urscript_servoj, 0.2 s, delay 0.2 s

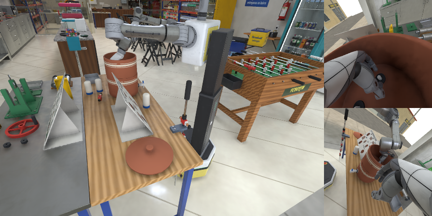R joints 81 32 -55 62 -69 84 119, 645 18 1189, 0 0 -100, -27 96 0, 36, tips 14 25 134, 25 77 136, 6 77 136, -11 43 71. L joints 78 69 -87 105 -117 91 -32, 592 352 1010, 22 -10 -97, -5 -99 9, 22, tips 15 -24 122, 17 -77 123, 7 -47 79, -11 -43 70. Torso joints 811. Base. Camera -402 1214 1481, 44 -72 -54, -84 -54 4
servoj([1.4111, 0.5589, -0.9540, 1.0740, -1.2091, 1.4652, 2.0781]) # right
rq_move(167) # right
set_thumb([0.014, 0.025, 0.134]) # right
set_index([0.025, 0.077, 0.136]) # right
set_middle([0.006, 0.077, 0.136]) # right
set_ring([-0.011, 0.043, 0.071]) # right
servoj([1.3576, 1.1983, -1.5114, 1.8240, -2.0486, 1.5839, -0.5638]) # left
rq_move(201) # left
set_thumb([0.015, -0.024, 0.122]) # left
set_index([0.017, -0.077, 0.123]) # left
set_middle([0.007, -0.047, 0.079]) # left
set_ring([-0.011, -0.043, 0.070]) # left
set_torso([0.811])
set_base([0.000, 0.000, 0.0000])

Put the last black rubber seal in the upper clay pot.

servoj([1.4126, 0.5585, -0.9540, 1.0737, -1.2091, 1.4657, 2.0792]) # right
rq_move(166) # right
set_thumb([0.015, 0.025, 0.134]) # right
set_index([0.025, 0.077, 0.135]) # right
servoj([1.4690, 1.2998, -1.4969, 1.8902, -1.9881, 1.5752, -0.7420]) # left
rq_move(198) # left
set_index([0.016, -0.079, 0.123]) # left
set_base([0.000, 0.000, -0.0005])
